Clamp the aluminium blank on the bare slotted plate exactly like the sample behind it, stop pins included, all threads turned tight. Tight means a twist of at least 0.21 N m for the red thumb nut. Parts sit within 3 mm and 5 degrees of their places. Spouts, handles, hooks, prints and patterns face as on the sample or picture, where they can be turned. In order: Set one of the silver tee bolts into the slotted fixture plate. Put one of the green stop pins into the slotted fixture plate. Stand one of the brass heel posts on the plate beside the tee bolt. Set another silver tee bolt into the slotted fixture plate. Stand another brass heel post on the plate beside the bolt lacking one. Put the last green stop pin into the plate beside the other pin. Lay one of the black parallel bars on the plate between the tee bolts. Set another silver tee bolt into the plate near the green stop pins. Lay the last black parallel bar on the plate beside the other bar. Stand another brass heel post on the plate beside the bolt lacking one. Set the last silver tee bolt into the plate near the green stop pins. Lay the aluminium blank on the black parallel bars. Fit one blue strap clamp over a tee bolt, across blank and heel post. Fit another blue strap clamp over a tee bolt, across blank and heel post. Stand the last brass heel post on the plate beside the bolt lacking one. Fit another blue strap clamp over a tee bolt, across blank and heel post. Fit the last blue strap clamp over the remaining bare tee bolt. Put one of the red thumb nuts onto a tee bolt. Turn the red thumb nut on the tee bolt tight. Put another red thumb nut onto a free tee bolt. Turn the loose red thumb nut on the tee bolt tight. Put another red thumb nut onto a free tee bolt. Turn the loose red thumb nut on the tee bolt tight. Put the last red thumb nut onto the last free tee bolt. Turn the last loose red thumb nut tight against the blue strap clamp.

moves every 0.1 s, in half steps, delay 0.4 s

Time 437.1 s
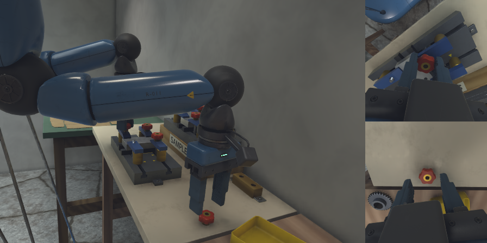C515 R517571364500600500579500561048e438516353 L460559439500600500534500594030e382516447

L498502500500600500500
L498502500500616502500
L498502500500618502500
L498502500500618502500
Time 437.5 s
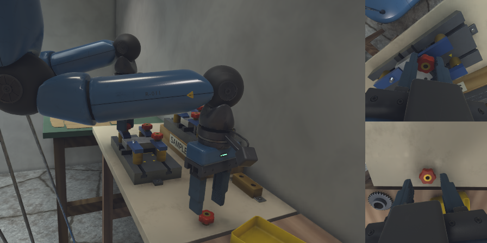C515 R517571364500600500579500561048e438516353 L460559439500600500534500594030e382516447

L498502500500620502500
L498502500500620502500
L498502500500618502500
L498502500500618502500
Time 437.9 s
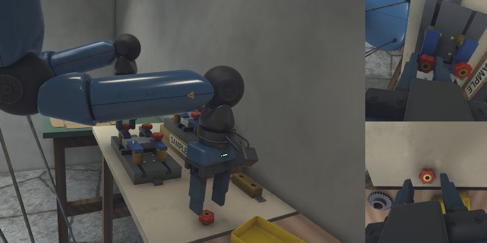C515 R517571364500600500579500561048e438516353 L460559439500600500591499541030e382516447

L498502500500618502500
L498502500500618502500
L496502501500618502500
L496502501500618502500
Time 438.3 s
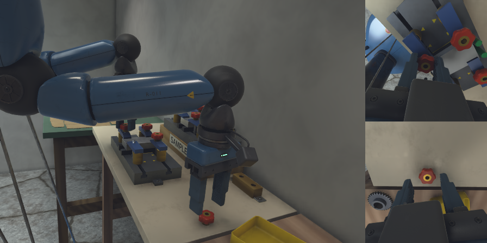C515 R517571364500600500579500561048e438516353 L460559439501600500589500454030e382516447

L498502500500620502500
L498502498500620502500
L498502498500618502500
L498502500500618502500
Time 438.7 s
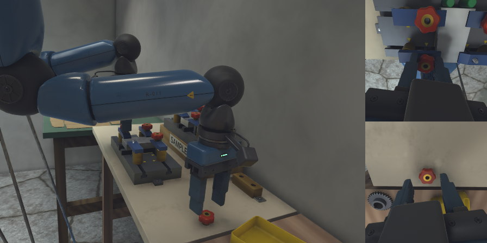C515 R517571364500600500579500561048e438516353 L460559439501600500519500402030e382516447

L498502500500618502500
L498502500500618502500
L498502500500618502500
L498502500500620502500
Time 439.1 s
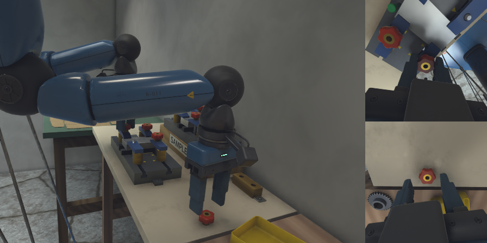C515 R517571364500600500579500561048e438516353 L460559439501600500444501417030e382516447

L498502500500620502500
L498502500500618502500
L498502500500618502500
L498502500500618502500
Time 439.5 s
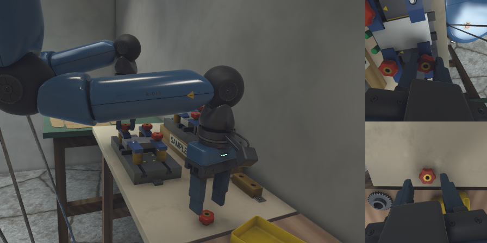C515 R517571364500600500579500561048e438516353 L460559439500600500400501491030e382516447

L498502500500610502510
L498502500500570500500
L498502500500518500500
L498502500500456502500
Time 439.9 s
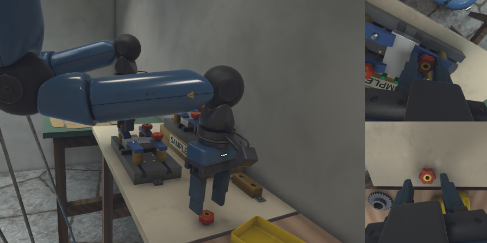C515 R517571364500600500579500561048e438516353 L460559439500600500440500580030e382516447

L500502500500406500500
L500500500500386500500
L500500500500384500500
L500498500500384500500
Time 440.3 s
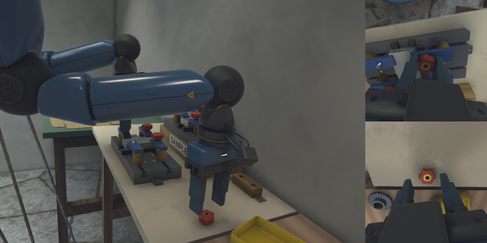C515 R517571364500600500579500561048e438516353 L460559439501600500487500599034e382516448

L500498500500382500500
L500500500500382500500
L500500500500382500500
L500500500500384500500
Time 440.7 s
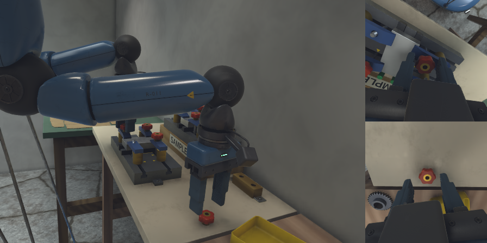C515 R517571364500600500579500561048e438516353 L460559439500600500420500560040e382516447

L500500500500384500500
L500500500500382500500
L498498500502382500500
L498498500502382500500
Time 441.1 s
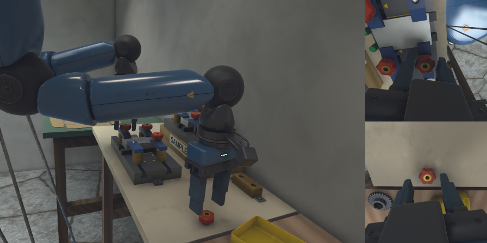C515 R517571364500600500579500561048e438516353 L460559439500600500403500475040e382516447

L500500498500382500500
L500500500500382500500
L500500500500384500500
L500500500500384498500
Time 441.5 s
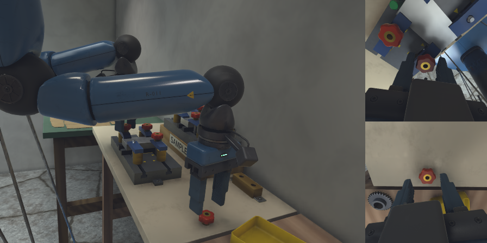C515 R517571364500600500579500561048e438516353 L460559439500600500459500409040e382516447

L500498500500382498500
L500498500500382500500
L500500500500384500500
L500500500500382500500
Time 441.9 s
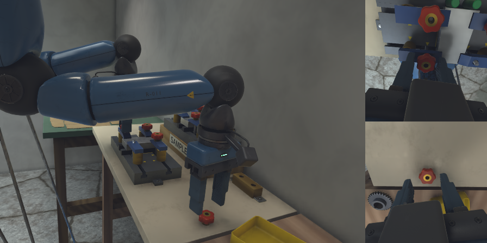C515 R517571364500600500579500561048e438516353 L460559439500600500545500411040e382516447

L500500500500382500500
L500498500500382500500
L500498500500382500500
L500500500500384500500
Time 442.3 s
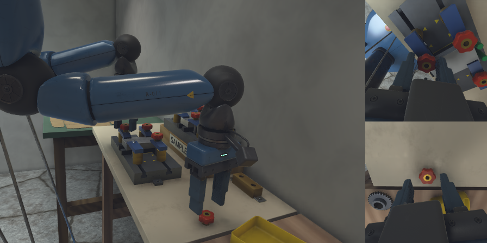C515 R517571364500600500579500561048e438516353 L460559439500600500598500480040e382516447

L500500500502392500460
L500500500502432500500
L500500500500482500500
L500500500500544500500
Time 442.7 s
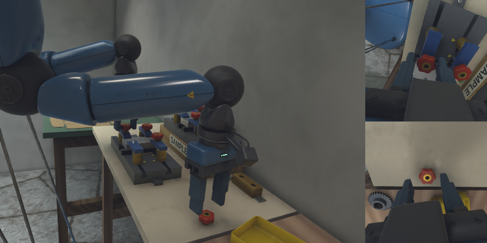C515 R517571364500600500579500561048e438516353 L460559439500600500577500564040e382516447

L498500500500594500500
L498500498500614500500
L500500498500618500500
L500500500498618500500
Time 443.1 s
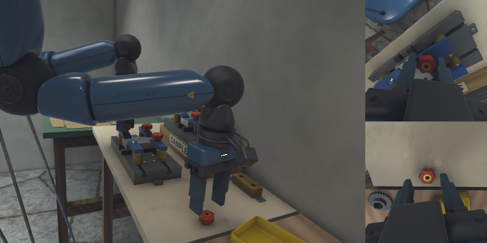C515 R517571364500600500579500561048e438516353 L460559439500600500535500594034e382516447

L498500500498618502500
L498500498500618502500
L498500498500616502500
L498500498498616502500
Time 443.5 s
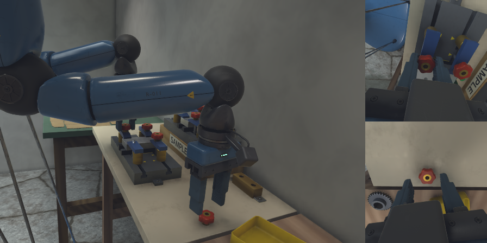C515 R517571364500600500579500561048e438516353 L460559439500600501587499550029e382516448

L496500501498618502500
L496500501500618502500
L496500499500618502500
L496500499501618504500
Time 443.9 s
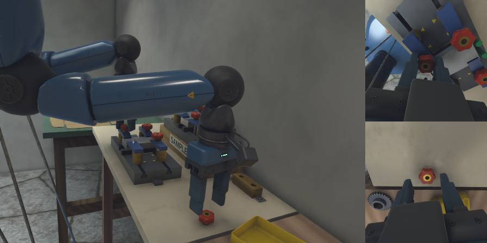C515 R517571364500600500579500561048e438516353 L461559439501600501589500454029e382516448

L496500499501618504500
L498500498501618504500
L498500498500618502500
L496500501498618502500
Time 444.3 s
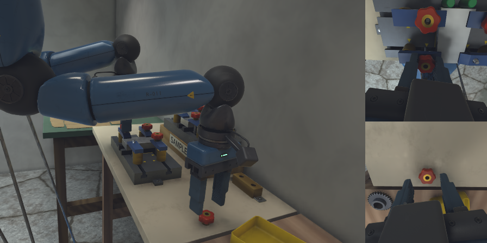C515 R517571364500600500579500561048e438516353 L461559439502600500519500402029e382516448

L496500501500618502500
L498500498500618502500
L498500498500618502500
L498500500500616502500
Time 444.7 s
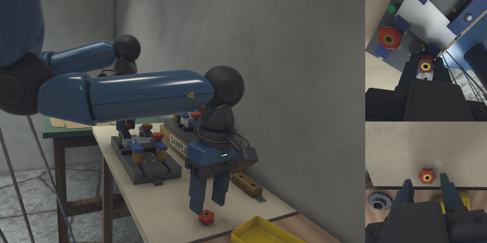C515 R517571364500600500579500561048e438516353 L460559439501600500435501424029e382516448

L498500500500616502500
L498500500500618502500
L498500500500610502500
L498500500500568500500
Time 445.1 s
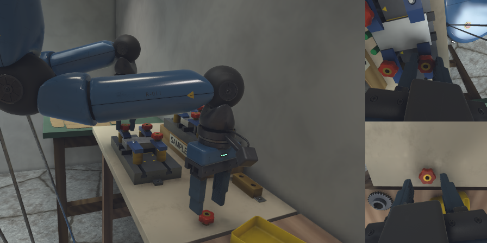C515 R517571364500600500579500561048e438516353 L460559439501600500400501493029e382516448

L500500498500524500500
hold
L500500500
L498500500500508500500
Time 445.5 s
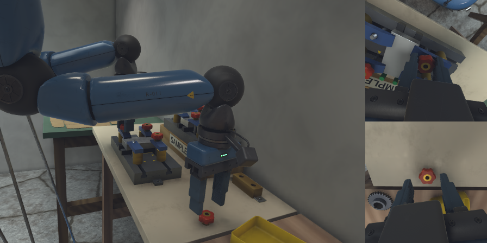C515 R517571364500600500579500561048e438516353 L460559439500600500431500572029e382516447

L498500500500550500500
L500500500500586502510
L500500500500564502500
L500500500500516500500
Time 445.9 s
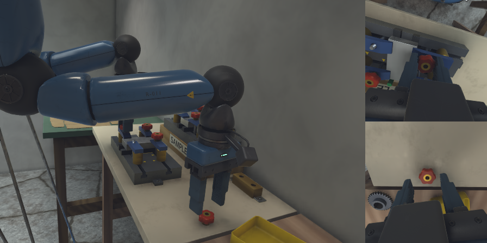C515 R517571364500600500579500561048e438516353 L460559439500600500447500585029e382516448

L500500500500456500500
L500498500500406500500
L500498500500386500500
L500500500500382500500
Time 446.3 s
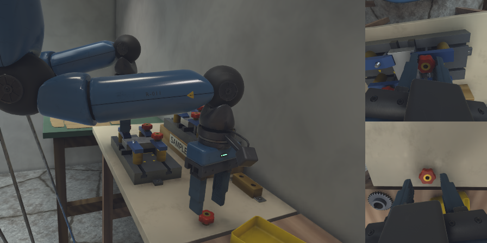C515 R517571364500600500579500561048e438516353 L460559439500600500488500599029e382516447

L500500500500382500500
L500500500500384498500
L500500500500384498500
L498500500500382500500
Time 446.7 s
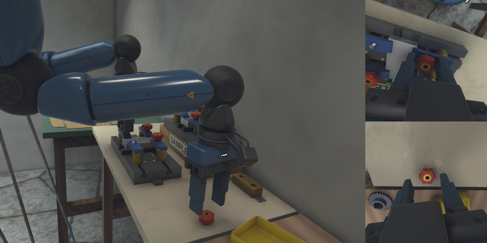C515 R517571364500600500579500561048e438516353 L460559439500600500436500577039e382516447

L500498500500382500500
L500500500500382500500
L500500500500382500500
L500500500500382500500
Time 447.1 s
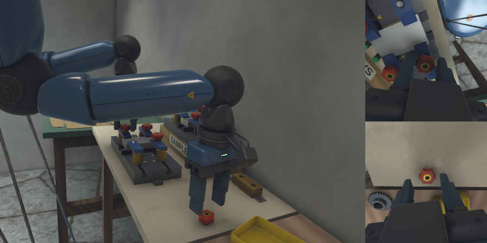C515 R517571364500600500579500561048e438516353 L460559439500600500400500509039e382516448

L500498500500384500500
L500500500500384500500
L500500500500382500500
L500500500500382500500
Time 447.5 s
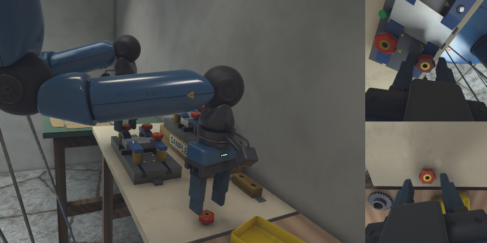C515 R517571364500600500579500561048e438516353 L460559439500600500431500428039e382516448

L500500498500382500500
L500500498500382500500
L498498500500384500500
L498498500500384500500
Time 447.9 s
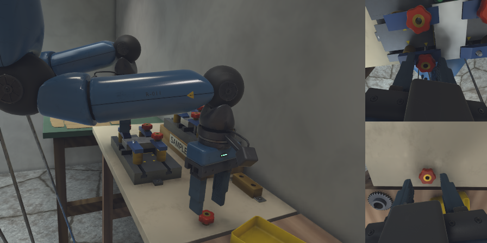C515 R517571364500600500579500561048e438516353 L460559439500600500525500403039e382516447

L500500500500382498500
L500500500502382498500
L500500500500382500500
L500500500500384500500
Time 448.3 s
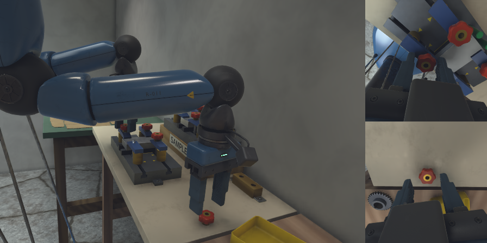C515 R517571364500600500579500561048e438516353 L460559439500600500591500459039e382516447

L500500500500384500500
L500500500500390500461
L500498500500430500500
L500498500500484500500
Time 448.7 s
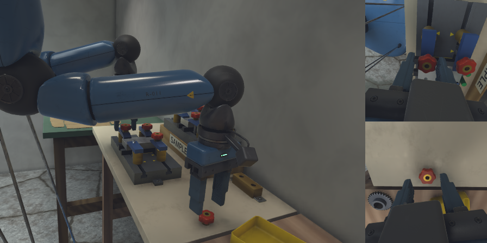C515 R517571364500600500579500561048e438516353 L460559439500600500594500535039e382516448

L500500500500546500500
L500500500500594500500
L500500500500614500500
L500500500500618500500
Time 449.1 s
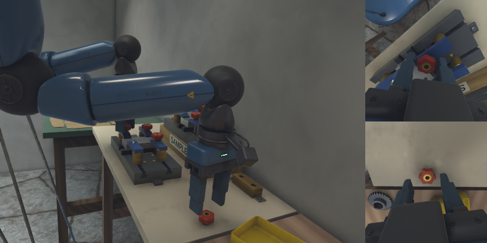C515 R517571364500600500579500561048e438516353 L460559439500600500535500594038e382516447

L498500500500618500500
L498500498498616500500
L498500498498616502500
L498500498500618502500
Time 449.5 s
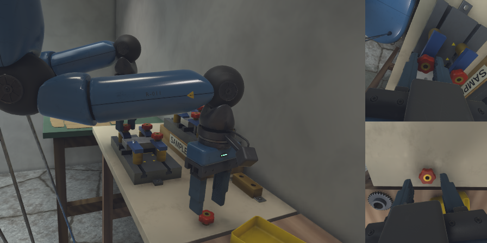C515 R517571364500600500579500561048e438516353 L460559439500600500580500559029e382516447

L498500498500618502500
L498500498498618502500
L496500499499618504500
L496500501501618504500
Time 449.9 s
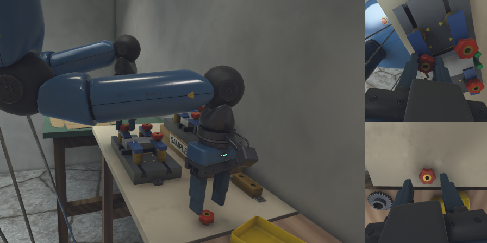C515 R517571364500600500579500561048e438516353 L460559439501600500597499475029e382516448

L496500501500618502500
L496500499500618502500
L496500499501618504500
L496500499501616504500
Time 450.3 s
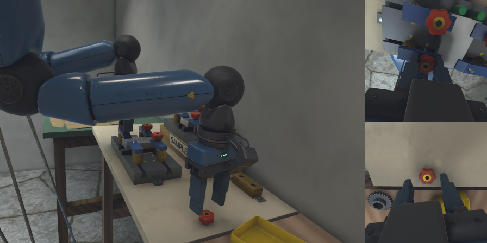C515 R517571364500600500579500561048e438516353 L461559439501600500540500408029e382516448

L498500500498616502500
L496500501498618502500
L496500499500618502500
L498500498500618502500
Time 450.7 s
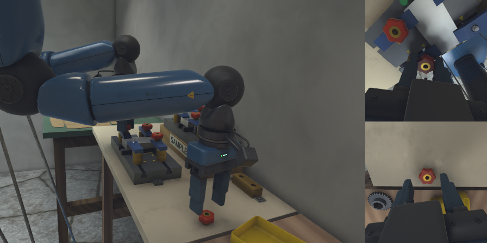C515 R517571364500600500579500561048e438516353 L460559439501600501453501412029e382516448

L498500500500618502500
L498500500500616502500
L498500500500618502500
L498500500500618502500
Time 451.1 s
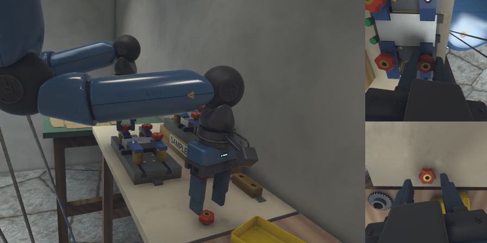C515 R517571364500600500579500561048e438516353 L460559439501600500402501481029e382516448

L498500500500618500500
L498500500500610500510
L500500500500568500500
L500500498500516500500
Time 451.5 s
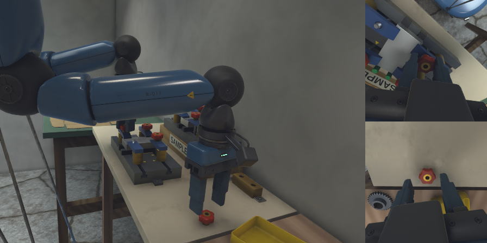C515 R517571364500600500579500561048e438516353 L460559439500600500417500556029e382516447

L500500500500456500500
L500500500500406500500
L500500500500386500500
L500500500500384500500
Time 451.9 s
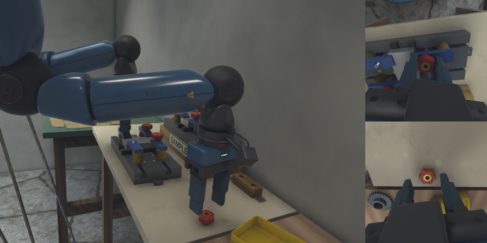C515 R517571364500600500579500561048e438516353 L460559439500600500485500599029e382516448

L500500500500382500500
L500500500500382500500
L500498500500382500500
L500498500500382500500
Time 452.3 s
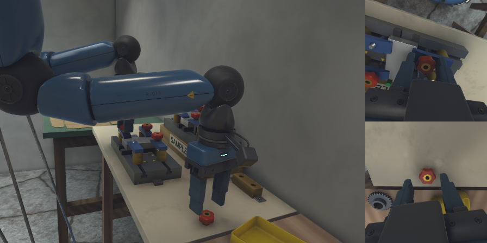C515 R517571364500600500579500561048e438516353 L460560439500600500436500577039e382516448

L500500500500382500500
L500500500500384500500
L500500500500384500500
L500500500500382500500
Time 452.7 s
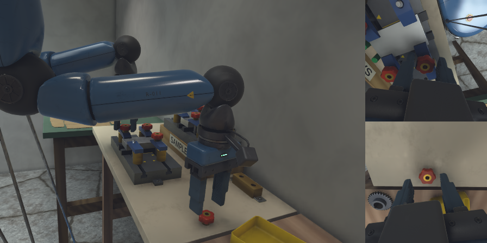C515 R517571364500600500579500561048e438516353 L460560439500600500400500498039e382516448

L500500500500382500500
L500498500500390500461
L500498500500432500500
L500500500500472500500
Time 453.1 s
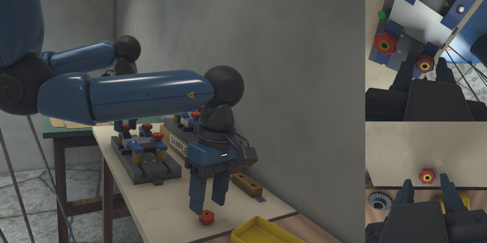C515 R517571364500600500579500561048e438516353 L460560439500600500439500421039e382516448

L498500500500480500500
L498500500500474500500
L500496500500482500500
L500494500
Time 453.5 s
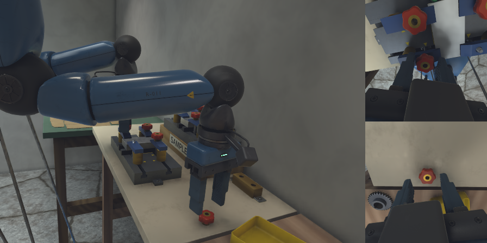C515 R517571364500600500579500561048e438516353 L460559439500600500509500400035e382516447

L500494498
hold
hold
L500494500500550500500
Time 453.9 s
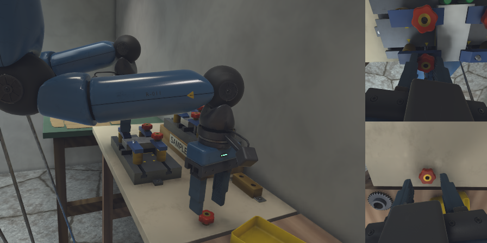C515 R517571364500600500579500561048e438516353 L460559439500600500524500403030e382516447

L500494500500600500500
L500494500500616500500
L500494498500618500500
L500494498500618500500
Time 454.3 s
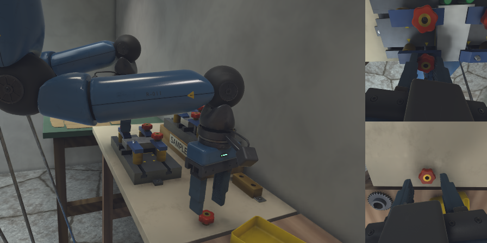C515 R517571364500600500579500561048e438516353 L460559439500600500519500402030e382516447

L500494498500616500500
L500494498500618500500
L498494498498618500500
L498494498498618500500
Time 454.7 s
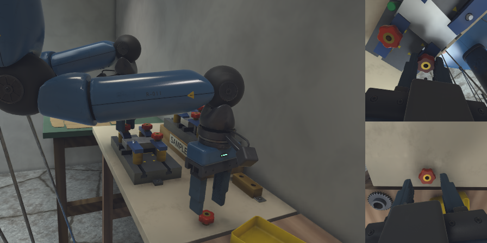C515 R517571364500600500579500561048e438516353 L460559439500600500436500423030e382516447

L498494498500618500500
L498494498500618502500
L498494498498618502500
L498494498498618502500
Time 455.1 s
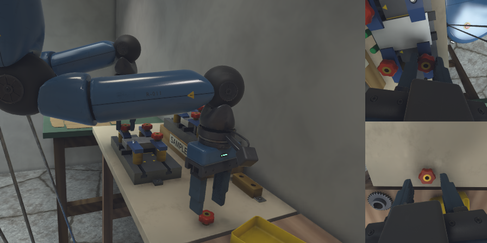C515 R517571364500600500579500561048e438516353 L460559439500600500400500501030e382516448

L498494498500612502500
L496494499500582502500
L496494499500550500510
L496494499498524500500
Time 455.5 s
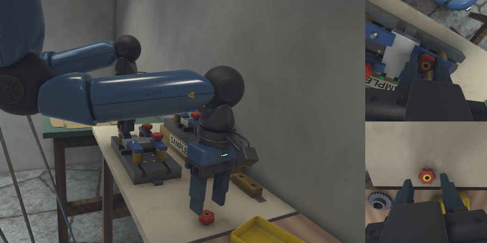C515 R517571364500600500579500561048e438516353 L460559439500600500431500572030e382516447

L498494500498500502500
L498496500500452502500
L500502500500408502500
L500502500500388500500
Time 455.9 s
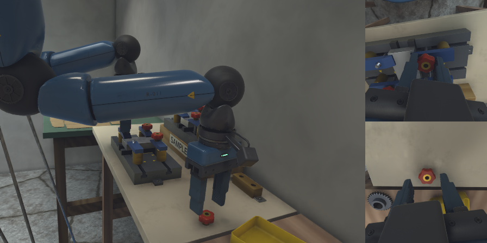C515 R517571364500600500579500561048e438516353 L460559439501600500487500599030e382516448

L500500500500386500500
L498500500500386500500
L498500500500384500500
L500500500500384500500
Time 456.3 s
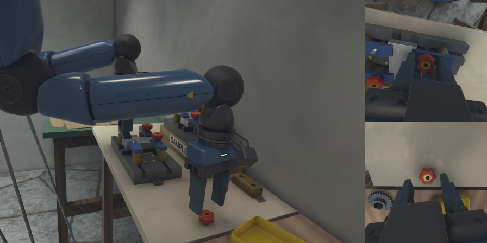C515 R517571363500600500579500561048e438516353 L460559439500600500446500584040e382516447

L500500500500384500500
L500500500500386500500
L500502500500386500500
L500500500500384500500
